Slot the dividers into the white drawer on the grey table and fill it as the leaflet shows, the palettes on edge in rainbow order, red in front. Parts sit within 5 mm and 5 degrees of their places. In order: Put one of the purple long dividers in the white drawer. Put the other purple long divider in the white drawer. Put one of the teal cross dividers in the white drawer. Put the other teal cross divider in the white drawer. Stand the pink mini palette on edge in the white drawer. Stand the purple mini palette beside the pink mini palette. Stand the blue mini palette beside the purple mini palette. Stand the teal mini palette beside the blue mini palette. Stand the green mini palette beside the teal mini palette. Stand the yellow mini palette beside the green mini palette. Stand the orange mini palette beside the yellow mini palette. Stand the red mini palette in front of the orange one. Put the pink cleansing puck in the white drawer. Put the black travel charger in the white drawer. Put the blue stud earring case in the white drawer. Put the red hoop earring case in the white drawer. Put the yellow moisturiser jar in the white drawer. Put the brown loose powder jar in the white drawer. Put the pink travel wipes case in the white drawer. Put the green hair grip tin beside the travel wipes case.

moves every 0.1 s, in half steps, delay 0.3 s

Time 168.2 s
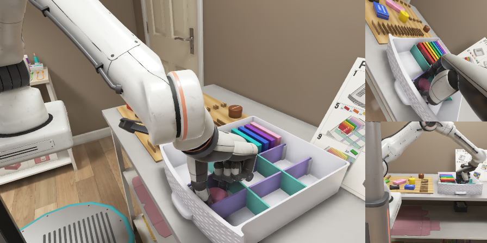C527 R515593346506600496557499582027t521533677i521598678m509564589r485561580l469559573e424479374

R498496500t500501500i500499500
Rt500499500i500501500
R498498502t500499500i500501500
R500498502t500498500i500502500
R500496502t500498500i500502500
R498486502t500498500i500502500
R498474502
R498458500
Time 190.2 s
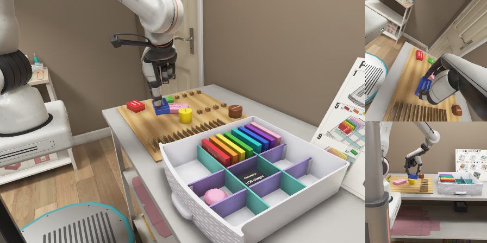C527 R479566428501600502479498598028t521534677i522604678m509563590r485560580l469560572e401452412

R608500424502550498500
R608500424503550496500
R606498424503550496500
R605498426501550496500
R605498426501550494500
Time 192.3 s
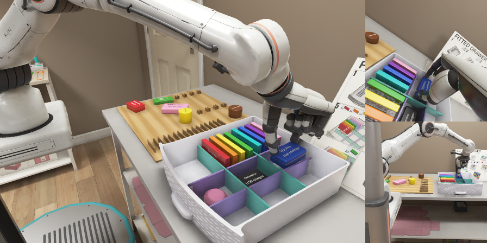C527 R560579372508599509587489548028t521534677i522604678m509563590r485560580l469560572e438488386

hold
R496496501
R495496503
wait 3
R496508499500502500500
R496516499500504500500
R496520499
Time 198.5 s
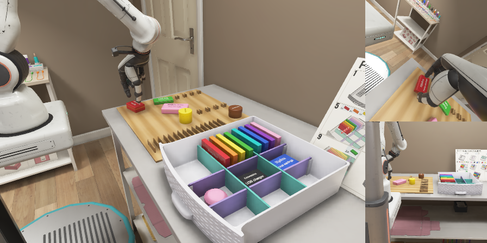C527 R445582478501600500437501578037t521526676i521607678m509562605r486557594l470555585e397451427

hold
hold
hold
hold
hold
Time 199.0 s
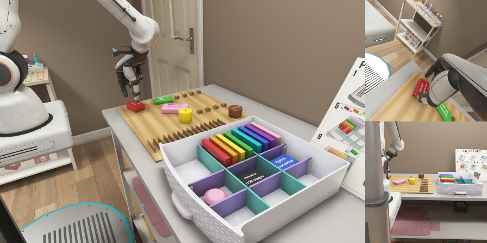C527 R443582481500600500434500575037t521526676i521607678m509562605r486557594l470555585e397451428

hold
hold
R500500498
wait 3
R500506500
R502514502502502500500
R502522502
R502524500
R500522500
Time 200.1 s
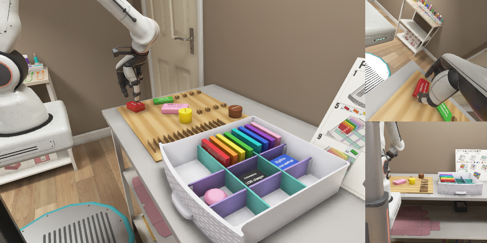C527 R443583481500600500434500575037t521526676i521607678m509562605r486557594l470555585e397451428

R498516500
hold
R498504498
hold
hold
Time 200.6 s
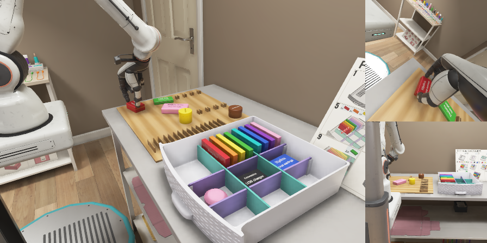C527 R444588481499600501434499576038t521526676i521607678m509562605r486557594l470555585e401453430

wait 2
R498502498
hold
Rt500500501
hold
Rt500503500i500498500
Rt500506500i500495500
hold
Rt500506500
Rt500507500i500495500
Ri500495500
Rt500507499i500499500
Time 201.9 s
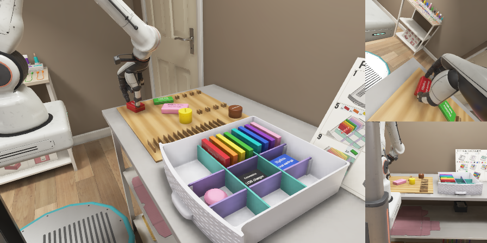C527 R444588481500600501434499576036t521527677i521606678m509562605r486557594l470555585e401453430

Rt500508499
hold
Ri500499500
Rt501500500
Rt501506499i501493499m500500499r500500498l500500499
Rt501511498i501487498m500499495r500500496l501500496
Rt502516497i502484497r500500496
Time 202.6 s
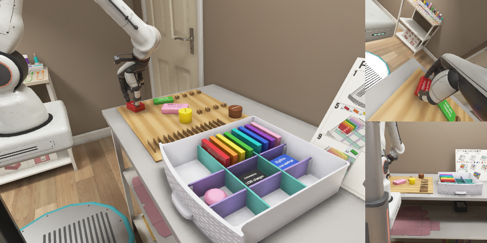C527 R444588481500600501434499576029t521533677i521605678m509562605r486557594l470555585e401453430

Rm500500495r500500496l501501496
Rm500500495r500500496l501501496
Rr500500496
Rm500500496r500501496l500501497
Rm500500496r500501496l500501497
R498504498m500500496r500501496l500501497
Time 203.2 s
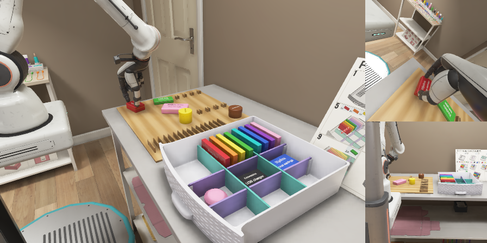C527 R444588481500600501435499576029t521533677i522605678m509561597r486557587l470556578e401453430

R498494498500500500500m500501496r500501496l500501497
R502482490500502500500
R517474469500510500500m500502498r499502498l500501498
R533474441500520500500
R546474416500530502500
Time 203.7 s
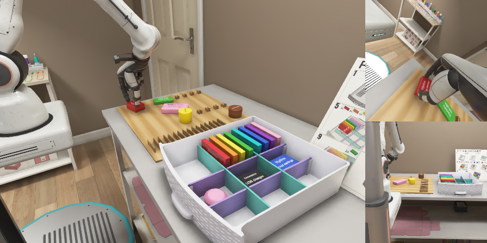C527 R444587481500600501435499576029t521533677i522605678m509562591r486558581l469558574e400452430

R554474399500534502500m500501499r500502499l500501500
R557474393500536502500
R560474390498536502500
R560474390496536501500
R562474386496538501500
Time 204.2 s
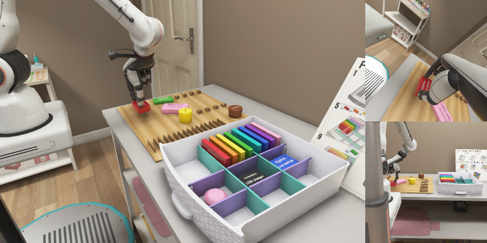C527 R455580460499600502455498589030t522533677i522605678m509564589r486560580l469559572e397450422

R560476390496538501500
R560474388496538501500
R562472388496538501500
R562474390496538499500
R560474390496538499500
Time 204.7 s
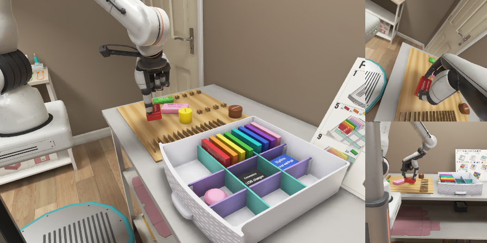C527 R470574433498600502486497599030t522533677i522605678m509564589r486561579l469560572e398451412

R560474390496538501500
R562472388496538501500
R562474390496538499500
R562472388496538499500
R560472390496536499500
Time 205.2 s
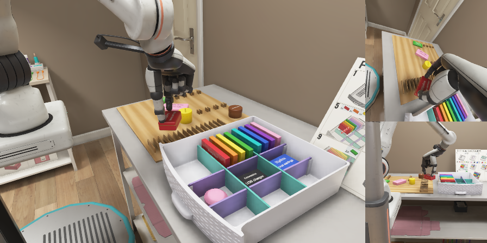C527 R488566399497600503526498596030t522533677i522605678m509564589r486561579l469560572e402453402

R562472388496538499500
R562474388496540499500
R561474390496538499500
R561474390496538499500
R561488392496538499500
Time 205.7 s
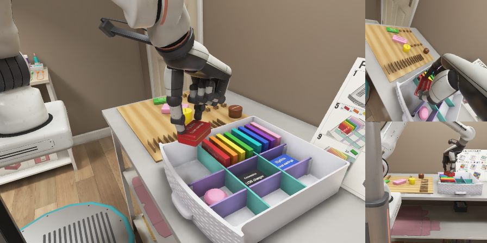C527 R504559368496600503559500581030t522533677i522605678m509564589r486561579l469560572e409460391

R560508396494536499500
R550550414495530497500
R537584438496524497500
R523596468496514497500
R510584490
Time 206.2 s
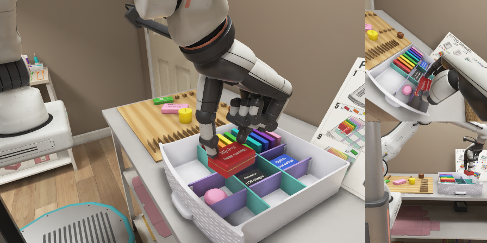C527 R521557338495600503583503555030t522533677i522605678m509564589r486561579l469560572e419472377

R502562500
R500538502
R499514504
hold
R500498502
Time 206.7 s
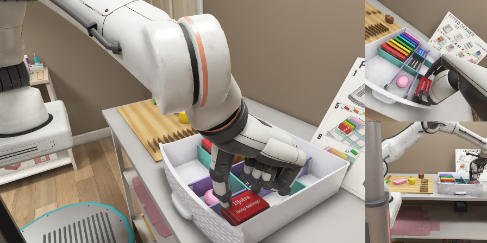C527 R525579331495600503588503548030t522533677i522605678m509564589r486561579l469560572e425482371

hold
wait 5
R497496504
hold
hold
R500498502
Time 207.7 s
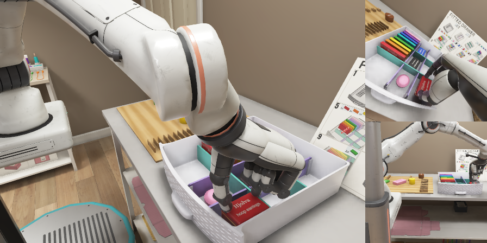C527 R525580331496600502588502548030t522533677i522605678m509564589r486561579l469560572e425482371

hold
R498500502500502500500
R496506499
R495514497500504500500
R495518497
R498516500
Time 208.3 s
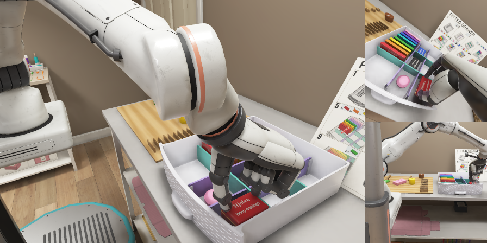C527 R525580331496600502588502548030t522533677i522605678m509564589r486561579l469560572e425482371

hold
R498500502498500500500
hold
hold
R500498502t501515497
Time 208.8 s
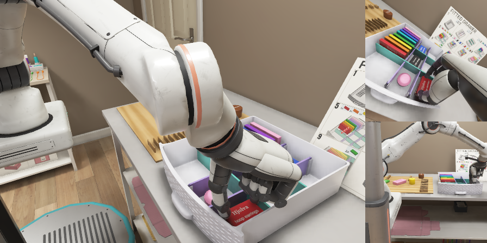C527 R524584331496600502589503546030t522533677i522605678m509564589r486561579l469560572e425483371

R502498502t501510498i501488498m500499504r500499502l501499502
Rt500501499i500496499m500497510r500499505l501497507
Rt500495500i500501500m500499510r500497512l501498507
Rt499494500i499502500m500500509l500498505
R500494502t500495500m500500508l500500502
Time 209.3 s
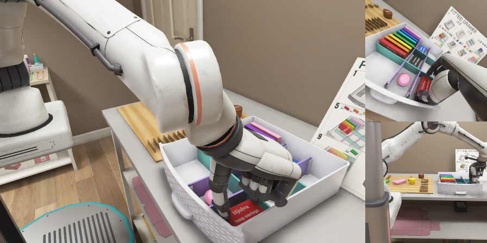C527 R525584331496600502589503546030t522533677i522604678m509563591r486560581l469559574e425482371

R500486502t500498500r500500503l500500502
R498474500l501500502
R498458500l501500502
R498446502l500500502
R498452502l500499502
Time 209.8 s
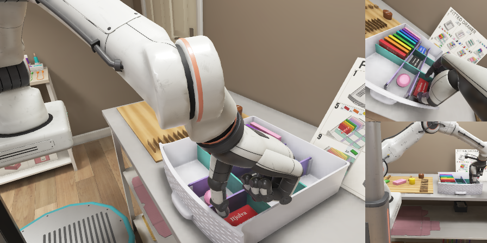C527 R525582331496600502589503546036t521527677i521606678m509561605r486557593l469557581e425482371

R498468502
R498486500l501499501
R498494500
R498498502
hold
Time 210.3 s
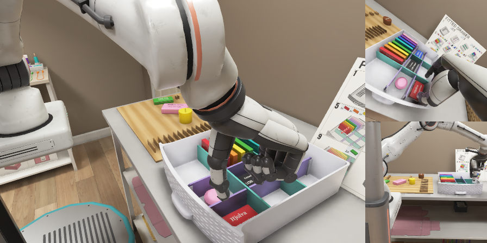C527 R525572331496600502589503546036t521527677i521606678m509561606r486558593l469556584e423479373

hold
hold
hold
R495498513t500498500i500501500
R492498529500498500500
